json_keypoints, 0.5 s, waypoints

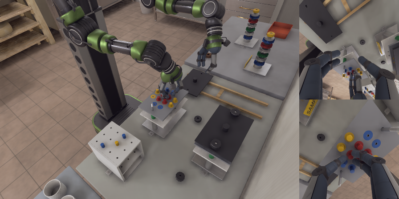R 598 -89 186, -4 -3 -100, -69 -72 5, 12, tips 0 -15 145, 12 14 146, -12 14 146. L 667 85 254, -9 -20 -98, 81 -58 4, 43, tips 0 31 145, 12 -29 147, -12 -29 146. Base. Camera 952 -577 800, -49 48 -73, 77 64 -9
{"right": {"points": [603.5, -85.7, 305.8, 609.5, -77.2, 185.1, 587.2, -100.5, 186.7], "thumb": [0.0, -15.2, 145.3], "index": [11.5, 14.0, 145.9], "middle": [-11.5, 14.4, 146.0]}, "left": {"points": [677.5, 109.2, 371.0, 692.3, 67.0, 255.2, 641.1, 103.9, 252.5], "thumb": [0.0, 31.0, 145.1], "index": [11.5, -29.4, 146.5], "middle": [-11.5, -29.1, 146.1]}, "base": [0.0, 0.0, 0.000]}

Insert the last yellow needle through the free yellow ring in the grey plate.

{"right": {"points": [597.2, -148.0, 363.1, 605.9, -138.9, 242.5, 581.2, -164.5, 244.0], "thumb": [0.0, -17.2, 145.3], "index": [11.5, 16.3, 146.9], "middle": [-11.5, 15.9, 147.0]}, "left": {"points": [677.4, 109.3, 371.0, 691.9, 67.3, 255.2, 641.2, 103.9, 252.5], "thumb": [0.0, 31.2, 145.1], "index": [11.5, -28.8, 146.6], "middle": [-11.5, -28.6, 146.2]}, "base": [0.7, -0.3, 0.000]}
